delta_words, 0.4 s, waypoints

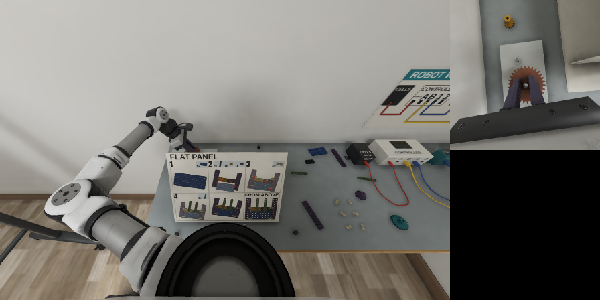R -160 581 505, 45 89 4, 11 -1 -99, 17. Base. Camera 685, 0 76 65, 100 0 0

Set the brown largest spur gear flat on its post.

R right 10 down 8 near 2 tipaway 1 cw 2 tipleft 1 close 17 B500500500
